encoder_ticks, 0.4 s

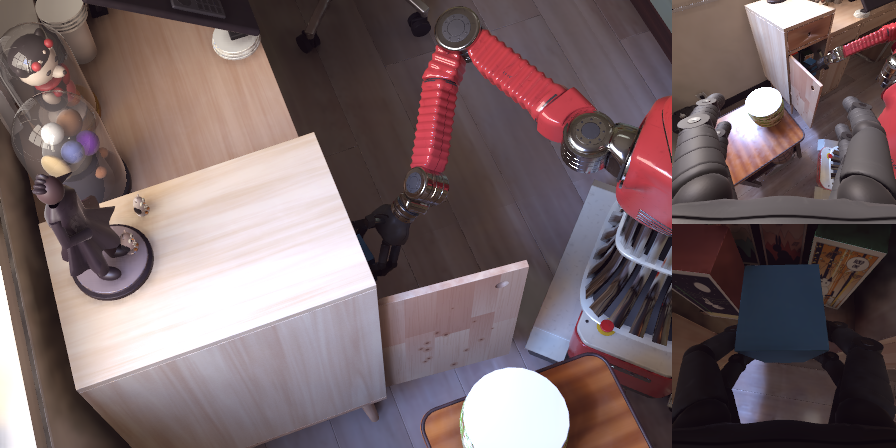R joints 104 118 -106 131 -151 47 -13, 421 -617 580, 57 -41 -71, -58 -82 0, 63, tips 18 -40 146, 18 39 146, -18 38 146, -18 -40 146. L joints 109 39 -19 121 -70 88 -81, 442 94 1030, 24 -85 -48, -97 -21 -12, 126, tips 18 74 147, 18 -74 147, -18 -74 147, -18 74 147. Torso joints 99. Camera 1232 -125 2511, -39 -26 -88, -43 90 -7
3235,3392,845,3540,333,2586,1900,63,18,-40,146,18,39,146,-18,38,146,-18,-40,146,3287,2494,1833,3427,1257,3052,1129,126,18,74,147,18,-74,147,-18,-74,147,-18,74,147,99

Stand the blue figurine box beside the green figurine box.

3261,3339,842,3472,350,2579,1889,48,18,-24,144,18,14,141,-18,13,140,-18,-15,142,3290,2493,1833,3426,1258,3053,1129,126,18,74,147,18,-74,147,-18,-74,147,-18,74,147,98
